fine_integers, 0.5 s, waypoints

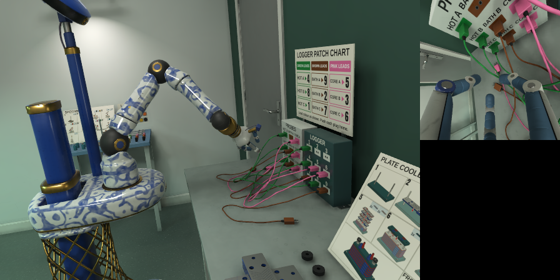R 642 48 150, 65 42 -63, -52 -35 -78, 40, tips 0 -27 147, 24 14 147, -25 14 147. Base. Camera 257 -1191 547, 14 95 -26, 98 -18 -10
64234,4783,15037,-20306,10976,-5324,3988,0,-2747,14657,2425,1356,14663,-2475,1428,14688,0,0,0

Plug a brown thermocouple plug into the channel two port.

58747,9797,11993,-21682,7682,-3531,3964,0,-2772,14665,2414,1359,14667,-2480,1404,14695,1,0,0
